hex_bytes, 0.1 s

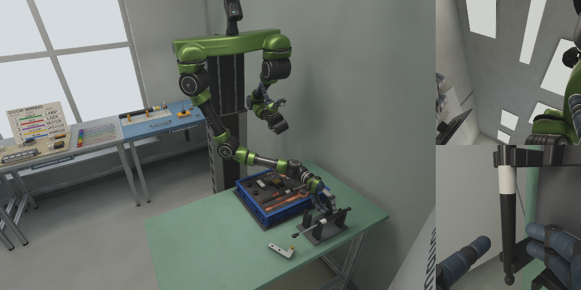R 439 806 747, 41 64 -65, -33 77 54, 37, tips 0 -28 145, 12 27 146, -12 27 147. L 230 393 1139, -23 -85 -48, -39 -37 84, 126, tips 0 75 145, 12 -74 147, -12 -74 147. Base. Camera 930, -3 51 86, 100 7 0

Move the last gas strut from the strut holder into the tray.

7F57FF81A7F5847834B36800800800800800800800800800800800800800800800000800800800800800800800800800800800800
